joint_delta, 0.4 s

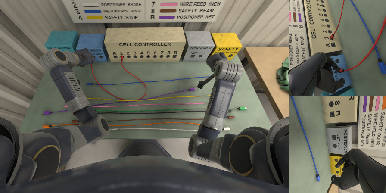R joints 20 13 -5 110 -5 -68 -51, 512 -379 122, 23 -65 -72, 94 34 0, 12, tips 15 28 124, 15 66 125, 7 44 74, -10 40 66, -22 39 60. L joints 0 26 26 96 17 -82 -99, 567 325 106, 50 45 -74, -53 84 15, 12, tips 16 -28 124, 15 -66 126, 6 -44 73, -10 -40 66, -21 -39 60. Torso joints 620. Base. Head 0 63. Camera 96 0 621, 45 0 -89, 0 -100 0

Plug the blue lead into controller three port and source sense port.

R501518508451461525538499t501500500i500500500m500500500r500500500l500500500 L427453495548358579720499t500500500i501501500m500500501r500500500l500500500 B500500500
